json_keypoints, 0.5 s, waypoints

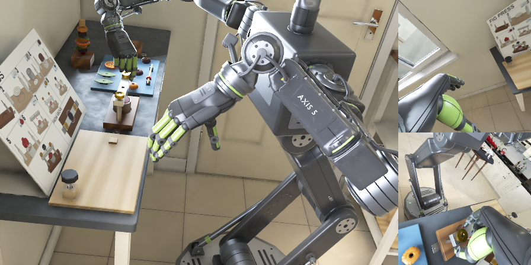R 417 -325 120, -1 -3 -100, -37 93 -2, 28, tips 14 18 125, 15 77 126, 6 44 72, -10 40 62, -22 40 55. L 407 357 325, 0 0 -100, -100 0 0, 96, tips 15 12 123, 21 -106 124, 4 -106 125, -13 -107 122, -28 -104 102. Base. Camera 613 987 806, -28 -78 -56, -96 26 13
{"right": {"points": [418.7, -321.3, 240.4, 425.8, -346.9, 121.0, 408.0, -302.7, 119.9], "thumb": [14.4, 17.8, 124.8], "index": [15.3, 77.3, 125.6], "middle": [6.1, 43.6, 71.8], "ring": [-9.7, 39.6, 62.0], "little": [-22.1, 39.7, 55.4]}, "left": {"points": [406.5, 357.8, 445.2, 348.8, 357.3, 325.1, 464.8, 357.4, 325.4], "thumb": [15.1, 12.0, 123.1], "index": [21.1, -105.7, 124.2], "middle": [4.0, -106.2, 125.3], "ring": [-12.5, -106.9, 121.5], "little": [-28.1, -104.4, 102.2]}, "base": [0.0, 0.0, 0.000]}

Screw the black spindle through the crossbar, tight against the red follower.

{"right": {"points": [415.0, -319.8, 247.9, 439.0, -326.2, 128.2, 393.0, -321.3, 127.7], "thumb": [14.9, 18.1, 124.9], "index": [15.4, 74.9, 125.5], "middle": [6.6, 43.6, 73.3], "ring": [-9.9, 40.4, 66.2], "little": [-21.8, 39.7, 58.6]}, "left": {"points": [406.6, 358.7, 445.0, 348.9, 357.9, 324.9, 464.9, 357.9, 325.1]}, "base": [-0.1, -0.1, 0.000]}
